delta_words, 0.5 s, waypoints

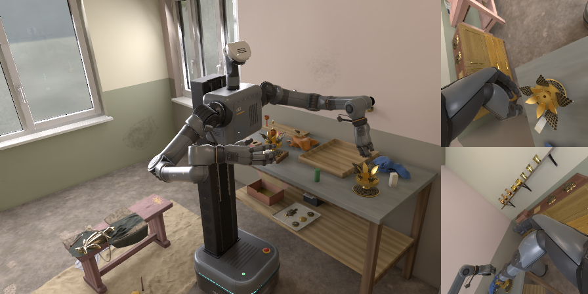R 109 477 1063, 78 6 62, 62 2 -79, 96, tips 17 -10 123, 28 100 125, 6 105 125, -18 104 121. L 639 698 1411, 52 82 22, 27 -41 87, 24, tips 16 -27 123, 25 -67 124, 6 -67 125, -13 -40 67. Base. Camera 933, -3 41 91, 100 7 0

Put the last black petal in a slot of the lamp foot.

R right 0t500499499i500504498r500500500 L left 74 up 89 away 152 tipnear 23 cw 9 tipleft 13 close 1t500499500i500500501m500500500r500500500 B500500500
